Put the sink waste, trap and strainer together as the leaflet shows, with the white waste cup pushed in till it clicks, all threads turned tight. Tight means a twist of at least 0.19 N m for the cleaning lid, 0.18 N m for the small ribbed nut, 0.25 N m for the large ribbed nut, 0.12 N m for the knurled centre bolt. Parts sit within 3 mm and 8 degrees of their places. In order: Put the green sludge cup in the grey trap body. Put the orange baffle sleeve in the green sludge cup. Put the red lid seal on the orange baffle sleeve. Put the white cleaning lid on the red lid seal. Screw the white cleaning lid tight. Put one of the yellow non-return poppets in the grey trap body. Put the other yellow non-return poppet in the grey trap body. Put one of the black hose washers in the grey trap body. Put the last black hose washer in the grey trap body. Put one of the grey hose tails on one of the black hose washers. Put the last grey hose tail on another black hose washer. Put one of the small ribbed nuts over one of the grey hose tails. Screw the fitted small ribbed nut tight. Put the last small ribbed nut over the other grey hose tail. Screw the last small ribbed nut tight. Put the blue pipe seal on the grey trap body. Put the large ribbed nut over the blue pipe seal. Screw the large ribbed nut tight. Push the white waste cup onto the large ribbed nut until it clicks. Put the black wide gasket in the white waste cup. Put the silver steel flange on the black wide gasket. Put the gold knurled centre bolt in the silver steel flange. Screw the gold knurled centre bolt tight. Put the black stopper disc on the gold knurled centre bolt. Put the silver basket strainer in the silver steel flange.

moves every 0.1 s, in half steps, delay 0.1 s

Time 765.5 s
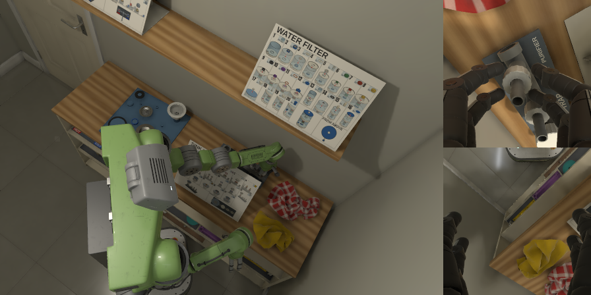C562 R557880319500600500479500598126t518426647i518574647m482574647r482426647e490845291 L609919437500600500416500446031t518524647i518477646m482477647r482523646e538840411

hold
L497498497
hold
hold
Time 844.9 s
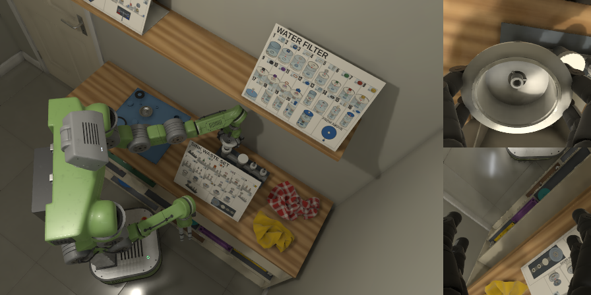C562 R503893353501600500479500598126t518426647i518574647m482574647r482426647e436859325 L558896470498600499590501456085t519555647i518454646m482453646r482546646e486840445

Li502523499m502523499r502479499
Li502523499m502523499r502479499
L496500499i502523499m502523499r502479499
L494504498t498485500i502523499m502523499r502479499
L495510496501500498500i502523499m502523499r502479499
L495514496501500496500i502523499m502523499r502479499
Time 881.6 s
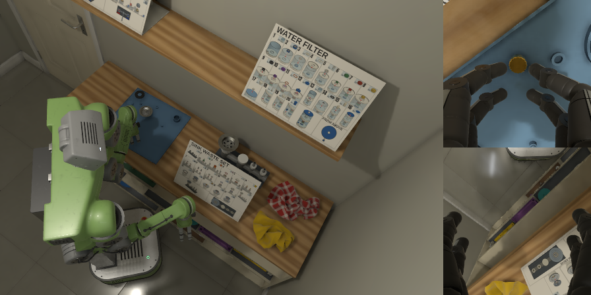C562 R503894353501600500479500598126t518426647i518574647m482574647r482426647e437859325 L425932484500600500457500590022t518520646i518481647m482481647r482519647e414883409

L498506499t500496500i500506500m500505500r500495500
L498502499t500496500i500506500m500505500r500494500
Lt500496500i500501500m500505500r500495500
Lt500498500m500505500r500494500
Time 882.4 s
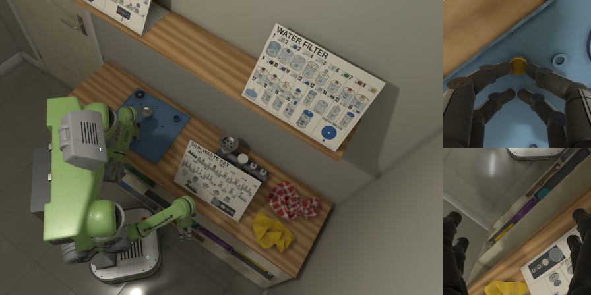C562 R503894353501600500479500598126t518426647i518574647m482574647r482426647e437859325 L425933484500600500457500590015t518516646i518485647m482492647r482508647e414884409

Lt500495499i500507498m500506497r500494497
Lt500493498i500509497m500508496r500492496
Li500509497r500492496
Lt500495498i500509497m500508496r500491496
Lt500495498i500510496m500510495r500490495
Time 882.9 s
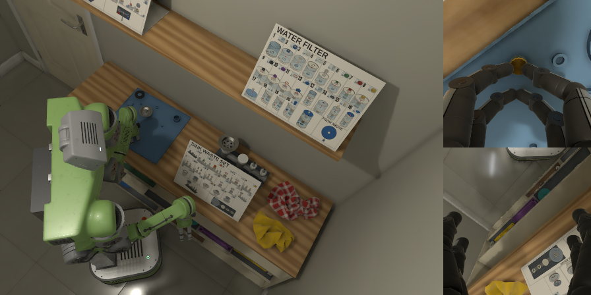C562 R503894353501600500479500598126t518426647i518574647m482574647r482426647e437859325 L425933484500600500457500590008t518512646i518488646m482494646r482506646e414884409

Lt500494498i500512496m500511495r500489495
Lt500493498i500513495m500512495r500487494
Lt500492497i500514494m500513494r500486493
Lt500491496i500515493m500514493r500485492
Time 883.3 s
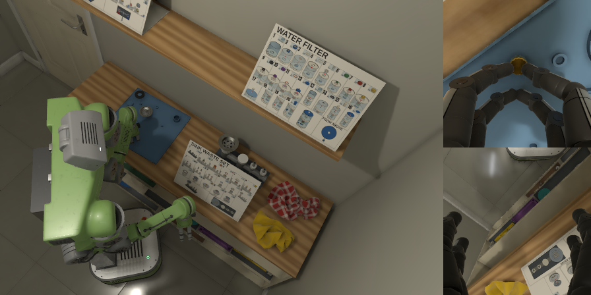C562 R503894353501600500479500598126t518426647i518574647m482574647r482426647e437859325 L425933484500600500457500590008t518512646i518488646m482494646r482505646e414884409

Li500516493m500515492r500484492
hold
L498496499
L498488499
L499478502
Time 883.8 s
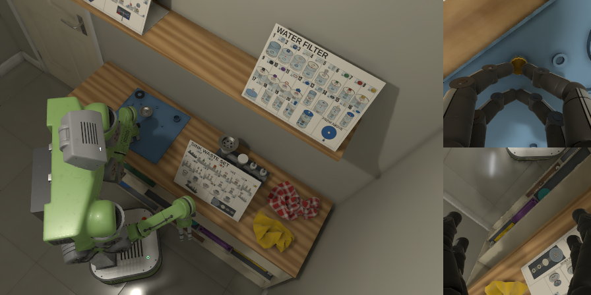C562 R503894353501600500479500598126t518426647i518574647m482574647r482426647e437859325 L425933484500600500457500590008t518512646i518488646m482494646r482505646e414884409

L499472502
L498474499
L498482499
L500490500498500499500
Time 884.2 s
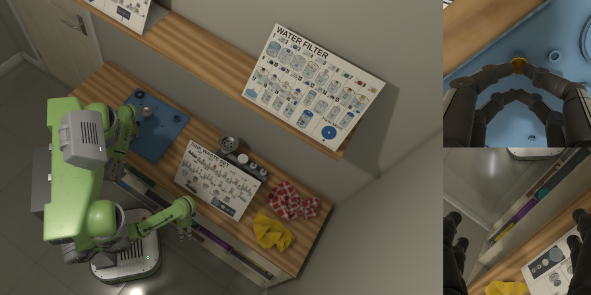C562 R503894353501600500479500598126t518426647i518574647m482574647r482426647e437859325 L425928484500600501457500590008t518512646i518489646m482494646r482505646e414882409

hold
hold
hold
Lm500497500r500503500
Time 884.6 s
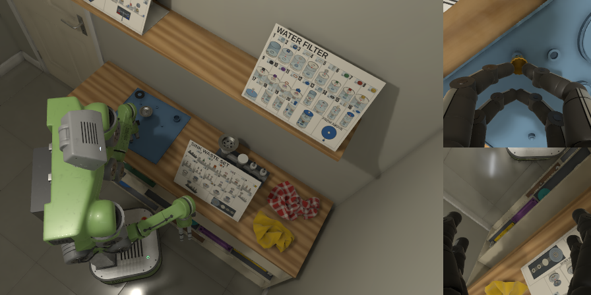C562 R503894353501600500479500598126t518426647i518574647m482574647r482426647e437859325 L425927484500600500457500590008t518512646i518489646m482494646r482505646e415882410

hold
Lm500493503r500507503
Lm500493503r500507503
Lm500493502r500507502
Lm500493502r500507502
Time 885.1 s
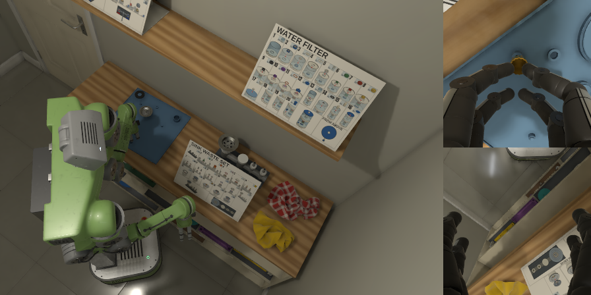C562 R503894353501600500479500598126t518426647i518574647m482574647r482426647e437859325 L425927484500600500457500590008t518512646i518489646m482488648r482511648e415882410

Lm500493502r500507502
Lm500493502r500507502
Lm500493502r500507502
hold
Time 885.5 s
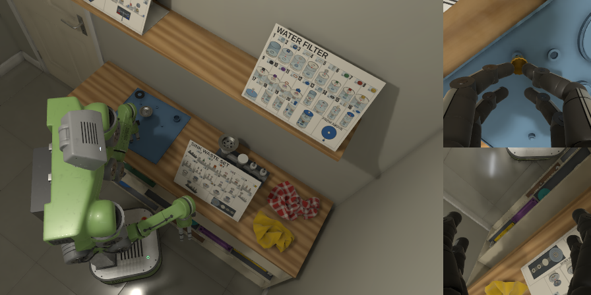C562 R503894353501600500479500598126t518426647i518574647m482574647r482426647e437859325 L425927484500600500457500590008t518513646i518489646m482479650r482520651e415882410

hold
L503496503500494500500
L512492509500488500500
L523490521500482500500
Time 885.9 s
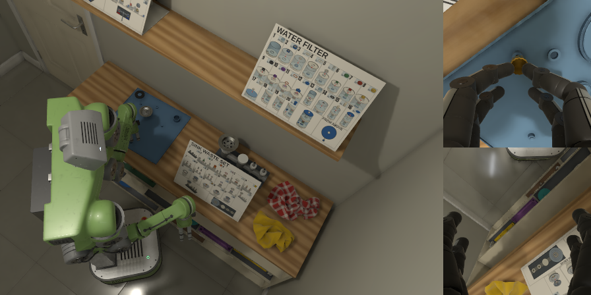C562 R503894353501600500479500598126t518426647i518574647m482574647r482426647e437859325 L425927484500600500456500590008t518513646i518489646m482476651r482523652e415882410

L536486528500478500500
L553480535500472500500
L569476536500466500500
L584470527500462500500e517490552
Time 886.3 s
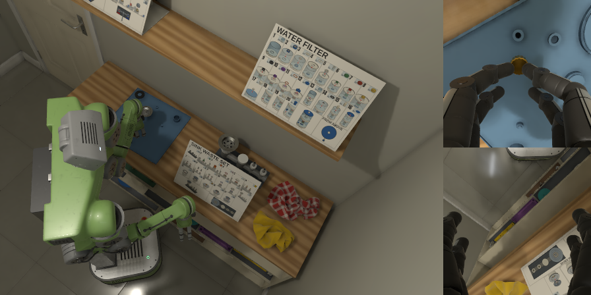C562 R503894353501600500479500598126t518426647i518574647m482574647r482426647e437859325 L435923491500600500439500579008t518513646i518489646m482476651r482523652e416882422

L593464515501458498500
L598462504501458498500
L601462496501458498500
L599460496501458498500
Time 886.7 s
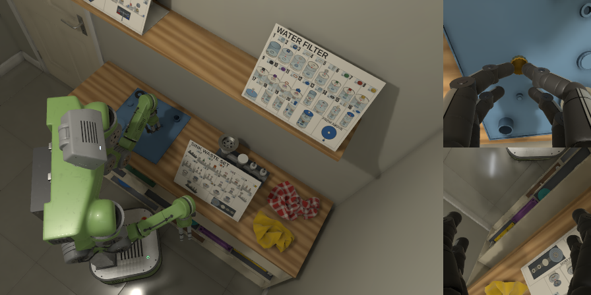C562 R503894353501600500479500598126t518426647i518574647m482574647r482426647e436859325 L455916494499600500418500558008t518513646i518489646m482476651r482523652e422879432

L597462495501458498500
L597462493501460498500
L597460493501460498500
L597460493501458498500
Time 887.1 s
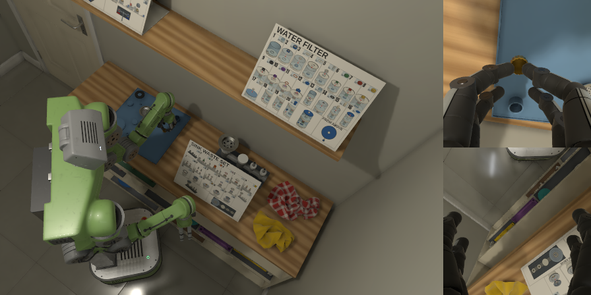C562 R503894353501600500479500598126t518426647i518574647m482574647r482426647e436859325 L477908493499600500405499530008t518513646i518489646m482476651r482523652e432872439

L598460492501458498500
L598462490501458498500
L597462485501458498500
L595464480501460496500
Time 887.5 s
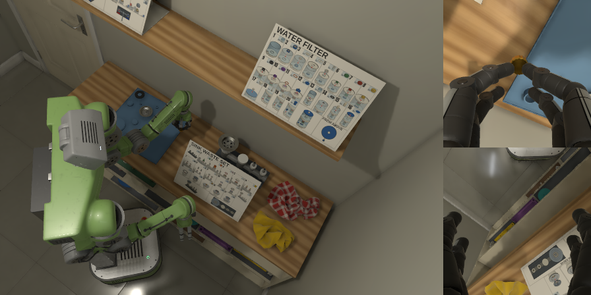C562 R503894353501600500479500598126t518426647i518574647m482574647r482426647e436859325 L496901492499600500400499503008t518513646i518489646m482476651r482523652e442866444

L594464474501460496500
L595466470501458498500
L594466468501458498500
L594470466501458498500
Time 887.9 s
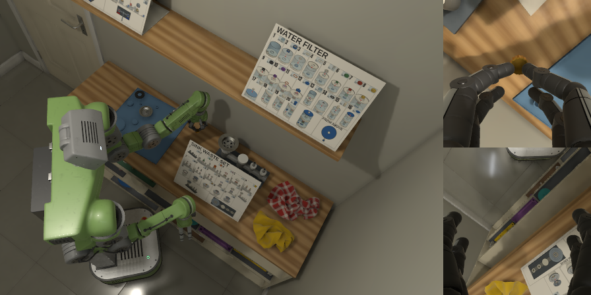C562 R503894353501600500479500598126t518426647i518574647m482574647r482426647e436859325 L519893486499600500405499468008t518513646i518489646m482476651r482523652e460857448

L595472464501458496500
L595482464501460496500
L595492464501464498500
L590502467501470498500
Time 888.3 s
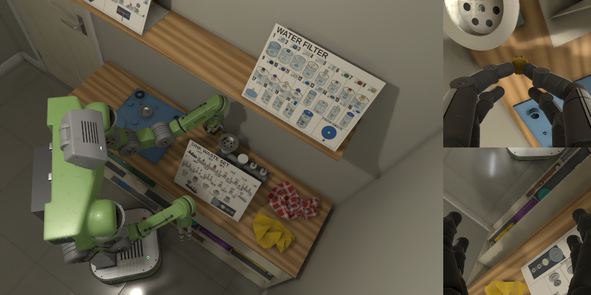C562 R503894353501600500479500598126t518426647i518574647m482574647r482426647e436859325 L540889478499600500419499441008t518513646i518489646m482476651r482523652e477853448

L579510470501474496500
L551526481501480496500
L521538491501486496500
L502536499
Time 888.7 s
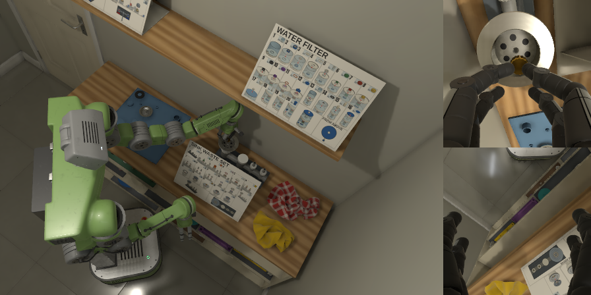C562 R503894353501600500479500598126t518426647i518574647m482574647r482426647e436859325 L555893473498600500431499428008t518513646i518489646m482476651r482523652e485849447

L498524501
L496512501
Lm500492501r500508501
hold
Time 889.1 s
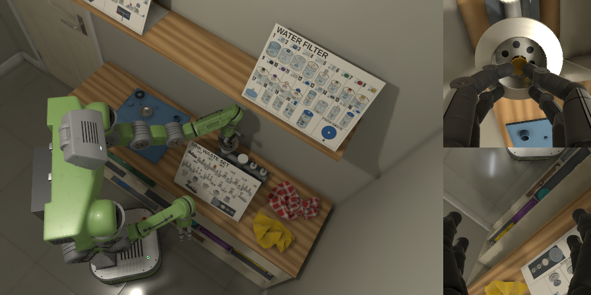C562 R502894353501600500479500598126t518426647i518574647m482574647r482426647e436859325 L555897473499600500432500427008t518513646i518489646m482476651r482524652e484850447

Lr500508501
Lm500493501
L496506501m500492501r500508501
hold
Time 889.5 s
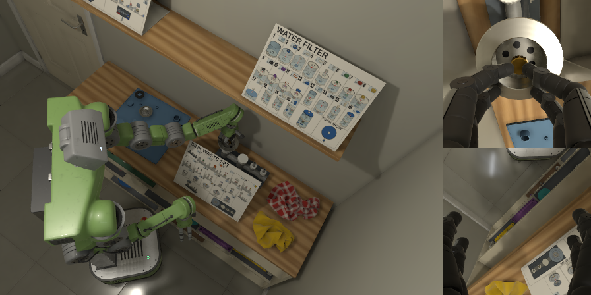C562 R503894353501600500479500598126t518426647i518574647m482574647r482426647e436859325 L555897473500600501432500427008t518513646i518489646m482469652r482527652e484850447

Lm500492501r500508501
Lr500508501
L496506501498500499500m500492500
Lm500492500r500508501
Lm500492500
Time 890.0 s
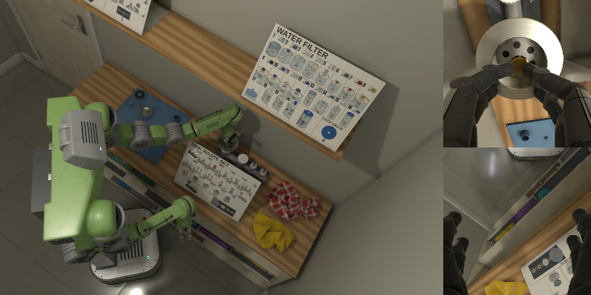C562 R503894353501600500479500598126t518426647i518574647m482574647r482426647e436859325 L555897473500600500432500427008t518513646i518489646m482464653r482531652e484850447

hold
Lm500492500r500508500
Lm500492499
Lm500492499
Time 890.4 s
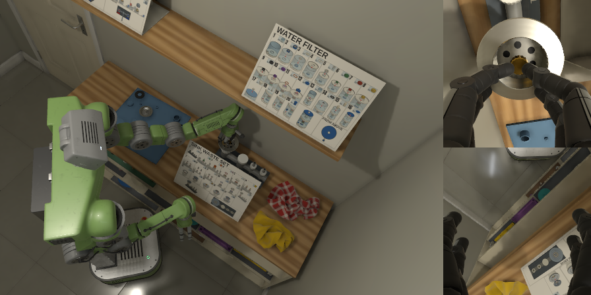C562 R503894353501600500479500598126t518426647i518574647m482574647r482426647e436859325 L556897473500600500432500427008t518513646i518489646m482456653r482532652e485850447

Lm500492499r500508500
Lm500497499
L494506498m500493499r500508500
Lm500493499r500508500
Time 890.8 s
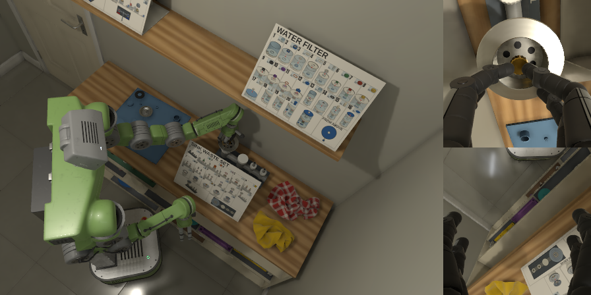C562 R503894353501600500479500598126t518426647i518574647m482574647r482426647e436859325 L555897473500600500432500427008t518513646i518489646m482448652r482536652e484850447

Lm500493499
Lm500495499r500508500
Lm500496498
Lm500496498r500508500
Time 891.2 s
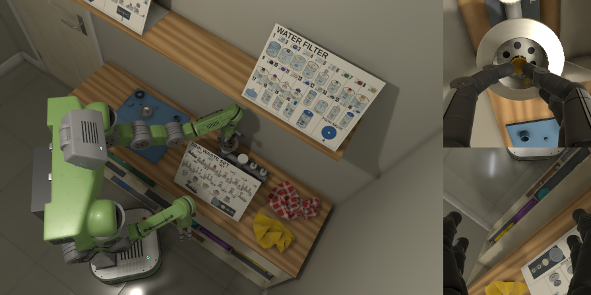C562 R503894353501600500479500598126t518426647i518574647m482574647r482426647e436859325 L555897473500600500432500427008t518513646i518489646m482441651r482539652e484850447

Lm500495498
hold
hold
Lm500494498r500508500
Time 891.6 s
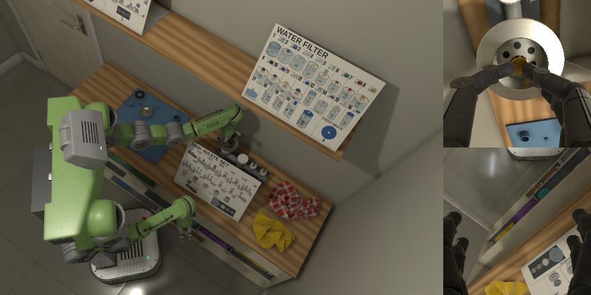C562 R503894353501600500479500598126t518426647i518574647m482574647r482426647e436859325 L555897473500600500432500427008t518513646i518489646m482436648r482542651e484850447

hold
hold
Lr500508499
hold
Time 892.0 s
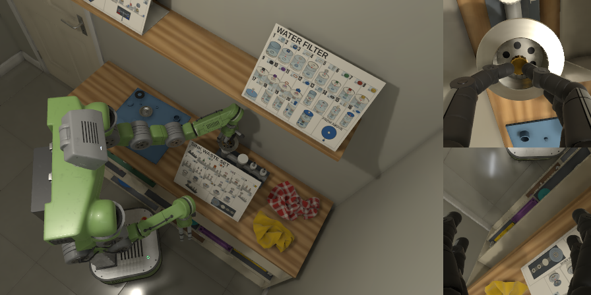C562 R503894353501600500479500598126t518426647i518574647m482574647r482426647e436859325 L555897473500600500432500427008t518513646i518489646m482431647r482545652e484850447

hold
Lr500506500
hold
Lr500501501
Lr500501500
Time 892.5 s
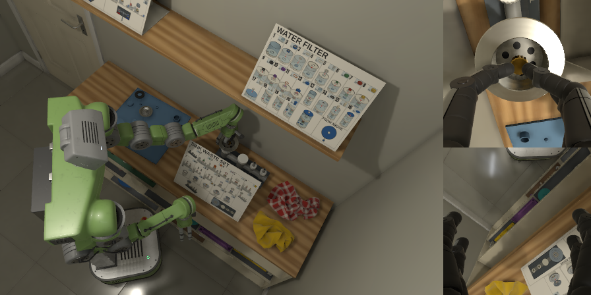C562 R503894353501600500479500598126t518426647i518574647m482574647r482426647e436859325 L555898473500600500432500427008t518513646i518489646m482431647r482556651e484851447

Lr500502500
hold
hold
Lr500502500
L496498499
hold
L496496499
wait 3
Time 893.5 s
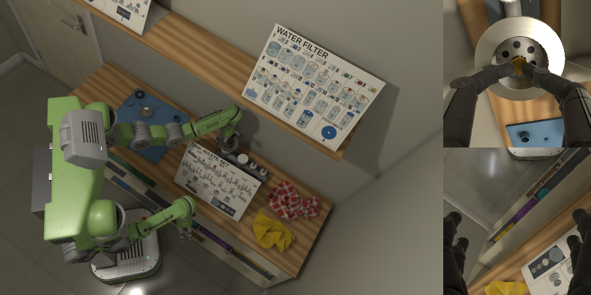C562 R503894353501600500479500598126t518426647i518574647m482574647r482426647e436859325 L555898473500600500432500427008t518513646i518489646m482431647r482558651e484851447

Lr500503499
hold
hold
Lr500503499
Lr500503498
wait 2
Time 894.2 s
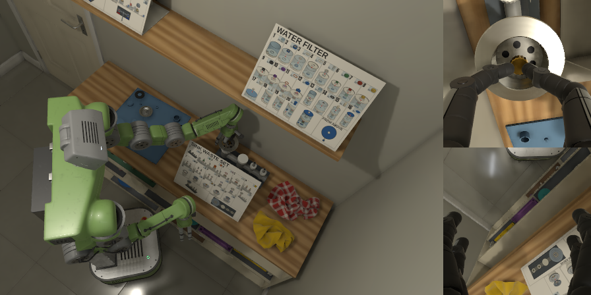C562 R503894353501600500479500598126t518426647i518574647m482574647r482426647e436859325 L555898473500600500432500427008t518513646i518489646m482431647r482562649e484851447

hold
hold
L496504499502500501500
L496512499504500501500
L496518499504500501500
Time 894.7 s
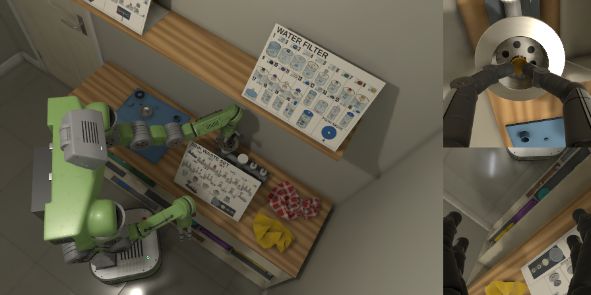C562 R503894353501600500479500598126t518426647i518574647m482574647r482426647e436859325 L555899473500600501432500427008t518513646i518489646m482431647r482564648e484851446

L496520499504500501500
L498516499
L498510499r500506498
L498504499500500500500
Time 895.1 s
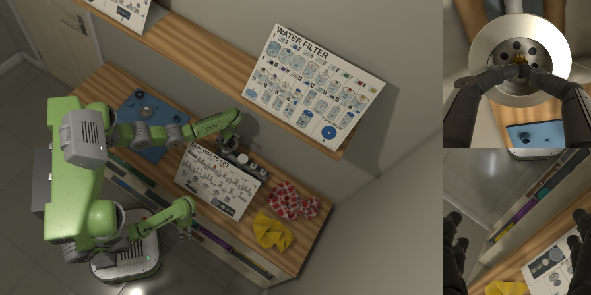C562 R503894353501600500479500598126t518426647i518574647m482574647r482426647e436859325 L555902473499600503432501427000t518508644i518496643m482431647r482564648e484852446

hold
hold
hold
L498500499
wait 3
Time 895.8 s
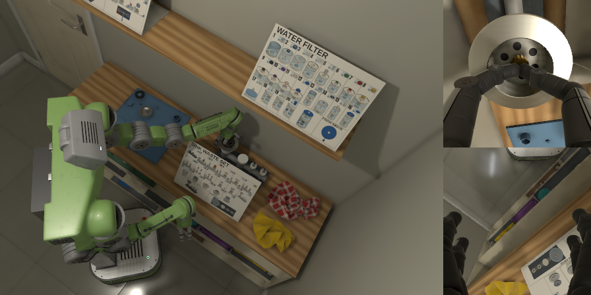C562 R503894353501600500479500598126t518426647i518574647m482574647r482426647e436859325 L555903473499600502432501427000t518508644i518496643m482431647r482569646e484852446

hold
L498498499t500504502i500499500m500501500r500499500
L498496499t500508503i500488503m500507500r500493500
L498492499m500512500r500488500
L497484497i500491503m500512500r500488500
L497472497497500497500m500511500r500488500
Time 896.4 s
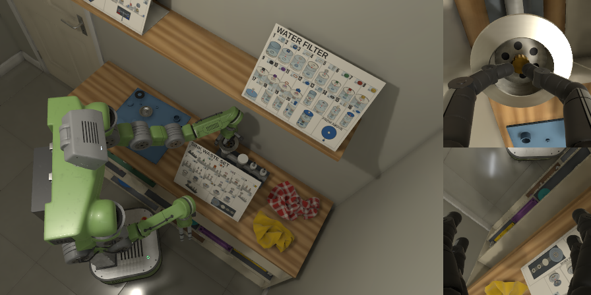C562 R503894353500600500479500598126t518426647i518574647m482574647r482426647e436859325 L555902474499600502432501427012t518514646i518487646m482440647r482560647e484852446

L499464498495500496500m500512500r500488500
L508466488m500512500r500488500
L521470475m500512500r500488500
L528480466m500512500r500488500
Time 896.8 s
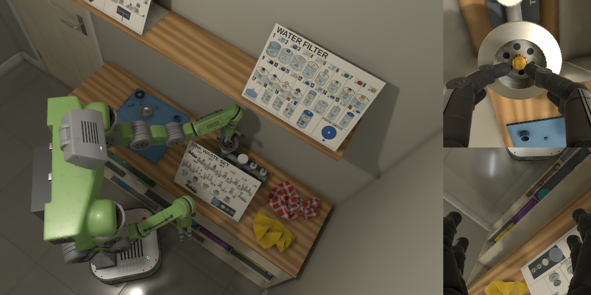C562 R503894353501600500479500598126t518426647i518574647m482574647r482426647e436859325 L557895471500600500432500427015t518516647i518485647m482455647r482545647e486848446

L525488468m500512500r500488500
L514494479m500512500r500488500
Lm500512500r500488500
Lm500512500r500488500
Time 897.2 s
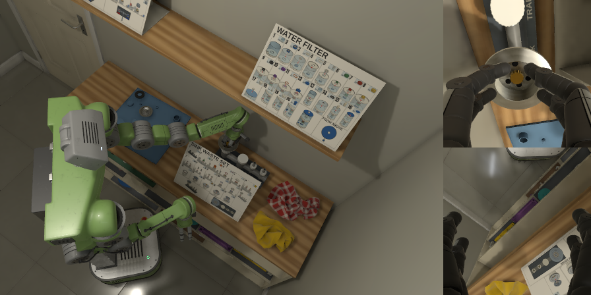C562 R503894353500600500479500598126t518426647i518574647m482574647r482426647e436859325 L561893466500600500432500427015t518516647i518485647m482469647r482531647e489845444

Lm500512500r500488500
Lm500512500r500488500
L498498499t500491497i500513495m500512496r500489496
Lt500490497i500511496m500509497r500492497
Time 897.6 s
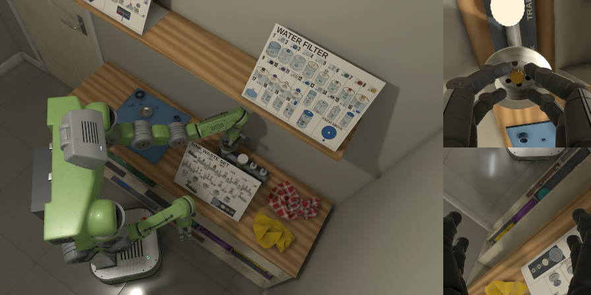C562 R503894353501600500479500598126t518426647i518574647m482574647r482426647e436859325 L561893467500600500432500427015t518515647i518485647m482481647r482519647e488845444

Lt500477498i500508501m500503503r500494502
Lt500465495i500496509m500504508r500501509
Lt500457488i500499510m500502510r500496510
Lt500462484i500504506m500505506r500495507
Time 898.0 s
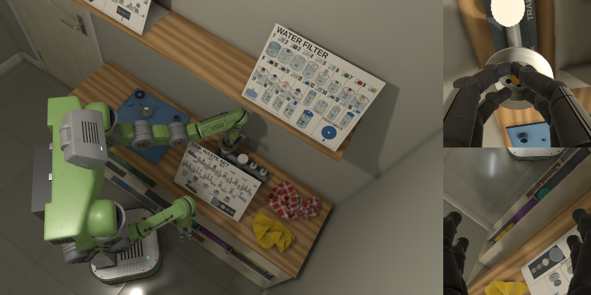C562 R503894353501600500479500598126t518426647i518574647m482574647r482426647e436859325 L561893467500600500432500427000t518487647i518478654m482486653r482516653e489845444

Lt500473484i500511501m500505502
Li500518499m500505500
Lt500483487i500518499m500503500
Lt500484487i500517499
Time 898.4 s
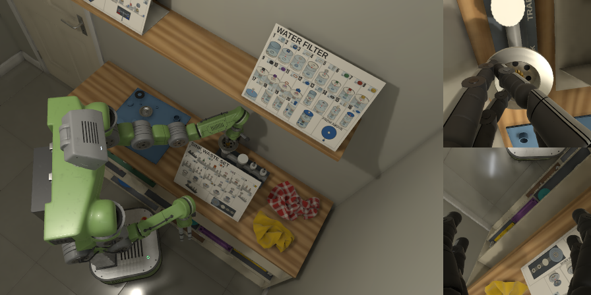C562 R503894353501600500479500598126t518426647i518574647m482574647r482426647e436859325 L561893467500600500432500427000t518479645i518468658m482491655r482510656e489845444

Lt500507502i500489499
Lt500517505i500489499
Lt500514503
Lt500516503i500489499
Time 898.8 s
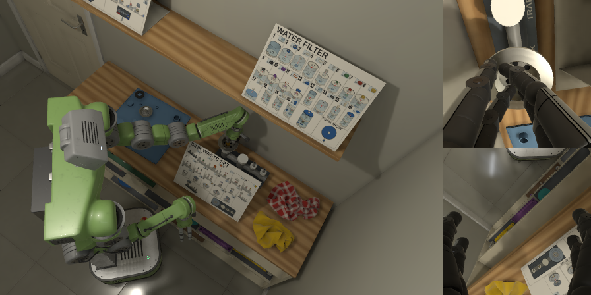C562 R503894353501600500479500598126t518426647i518574647m482574647r482426647e436859325 L561893467500600500432500427008t518489648i518466658m482491655r482509655e489845444

Lt500520504i500489499
Lt500523505
Lt500525504i500490499
Lt500525502i500490498
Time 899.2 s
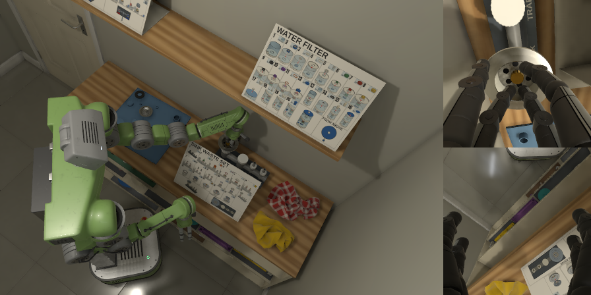C562 R503894353501600500479500598126t518426647i518574647m482574647r482426647e436859325 L561893467500600500432500427046t518517654i518455657m482492655r482509655e488845444

Lt500525500i500490498
Lt500526498i500491497
Lt500527496i500491497
Lt500526494i500491497
